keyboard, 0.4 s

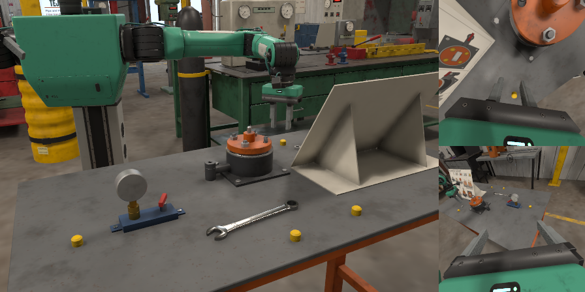R -542 90 903, 75 53 -40, -50 4 -87, 110. L 181 325 1064, 0 100 -1, -86 1 50, 36. Base. Camera 426, -1 35 94, 100 2 0

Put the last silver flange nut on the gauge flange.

L> d32 f16 w24 q38
